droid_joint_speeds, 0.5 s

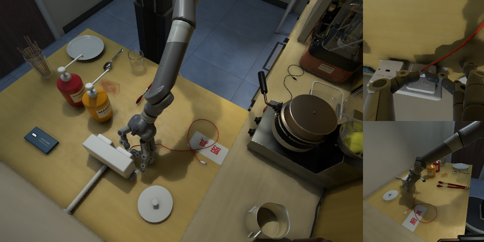R joints -74 94 -60 63 39 36 -62, 691 429 53, 58 -15 -80, 8 99 -13, 12, tips 0 -20 159, 30 94 176, 0 15 161, -30 93 176. Torso joints 922. Camera 899 743 902, -45 -21 -87, -52 85 6

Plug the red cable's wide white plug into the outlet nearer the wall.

[-0.09, -0.14, 0.03, 0.19, -0.01, -0.03, -0.06, 0.77, 0.000, -0.014, -0.002, 0.000, 0.054, -0.033, 0.000, 0.020, -0.002, 0.000, 0.053, -0.032, 0.000]
